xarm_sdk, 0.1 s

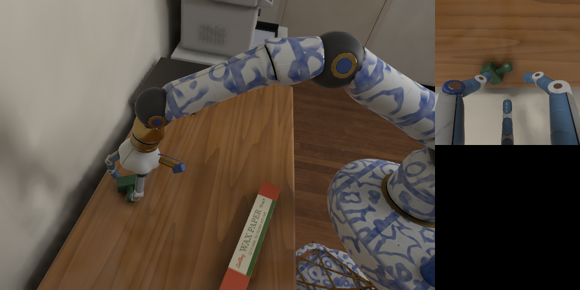R 480 539 90, 23 19 -95, -26 96 13, 60, tips 0 -38 147, 33 19 146, -33 19 147. Camera 17 677 673, 55 -46 -70, -57 -81 9
arm.set_servo_cartesian([480.4, 539.2, 89.7, 172.1, 15.5, -167.0])
arm.set_gripper_position(361)
arm.move_thumb(0.0, -38.4, 146.8)
arm.move_index(33.2, 19.1, 146.5)
arm.move_middle(-33.0, 18.8, 146.7)

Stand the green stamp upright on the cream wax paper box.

arm.set_servo_cartesian([478.9, 538.5, 76.4, 172.0, 16.0, -167.6])
arm.set_gripper_position(300)
arm.move_thumb(0.0, -32.4, 146.9)
arm.move_index(29.2, 17.1, 146.5)
arm.move_middle(-28.0, 16.8, 146.7)
